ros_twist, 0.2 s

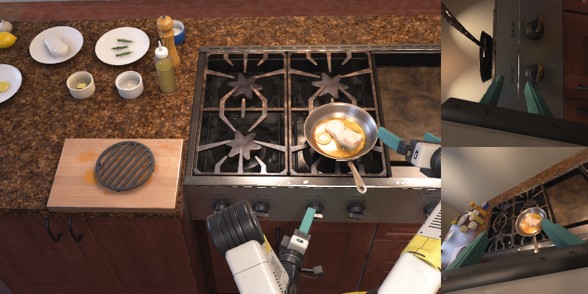R 312 -377 1308, 80 -34 -50, -55 -76 -35, 110. L 472 -262 881, 43 -89 -16, 7 21 -97, 44. Camera -53 411 2348, 49 -36 -80, -66 -75 -7

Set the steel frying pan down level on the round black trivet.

right_twist: {linear: {x: 0.000, y: 0.000, z: 0.000}, angular: {x: 0.00, y: 0.00, z: 0.00}}
right_gripper: {position: 0.110}
left_twist: {linear: {x: -0.045, y: -0.055, z: 0.210}, angular: {x: 0.10, y: 0.41, z: 0.28}}
left_gripper: {position: 0.044}
